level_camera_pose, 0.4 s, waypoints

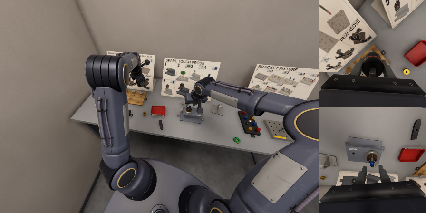R 196 513 441, -1 94 34, -100 0 -4, 35. L -142 484 626, 1 93 35, 55 29 -78, 52. Base. Camera 666, 0 77 64, 100 0 0
R549628360499594534400500496035 L465621406501593535555529422052 B500500500

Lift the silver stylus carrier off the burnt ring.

L465621406501594535555529422042
